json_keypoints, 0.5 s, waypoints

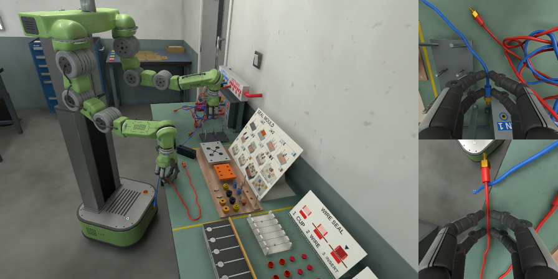R 503 -269 15, 0 0 -100, 59 81 0, 8, tips 18 -13 147, 18 10 146, -18 9 147, -18 -10 147. L 575 248 102, -4 4 -100, -50 87 5, 2, tips 19 7 147, 18 -11 148, -18 -11 146, -18 11 146. Base. Camera 849 -1052 756, -18 83 -52, 97 24 6
{"right": {"points": [502.8, -269.1, 134.7, 494.7, -280.6, 14.8, 510.9, -258.3, 14.7], "thumb": [18.4, -13.2, 146.9], "index": [18.4, 10.4, 146.5], "middle": [-18.4, 9.3, 146.6], "ring": [-18.4, -10.5, 146.6]}, "left": {"points": [579.5, 244.1, 222.2, 569.9, 257.8, 102.9, 580.6, 239.0, 101.8], "thumb": [18.6, 6.6, 146.8], "index": [18.4, -11.0, 147.7], "middle": [-18.4, -11.2, 145.8], "ring": [-18.4, 10.9, 146.2]}, "base": [0.0, 0.0, 0.000]}

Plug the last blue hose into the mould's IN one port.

{"right": {"points": [502.9, -268.4, 132.7, 497.0, -276.6, 12.6, 508.8, -260.3, 12.7], "thumb": [18.4, -14.4, 146.9], "index": [18.4, 1.3, 146.8], "middle": [-18.4, 0.5, 146.7], "ring": [-18.4, -3.5, 146.9]}, "left": {"points": [579.7, 244.4, 222.3, 570.3, 257.6, 103.0, 580.4, 239.9, 102.0], "thumb": [18.6, -22.6, 127.9], "index": [18.4, 30.5, 118.8], "middle": [-18.4, 26.5, 121.2], "ring": [-18.4, -26.8, 120.7]}}
